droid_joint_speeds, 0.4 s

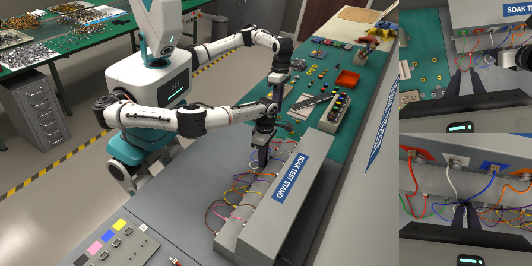R joints 102 -4 -107 66 101 -76 72, 522 62 46, 14 -1 -99, -6 -100 0, 11. L joints 113 53 -94 100 105 -89 44, 489 234 187, 16 -14 -98, -7 -99 13, 28. Torso joints 271. Base. Camera 675 -700 820, -39 66 -65, 85 52 2

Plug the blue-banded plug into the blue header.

[0.03, -0.01, -0.08, -0.06, -0.03, 0.09, -0.05, 1.00, 0.00, -0.01, 0.00, -0.02, 0.00, 0.00, -0.01, 0.78, -0.001, -0.002, 0.000, 0.001]
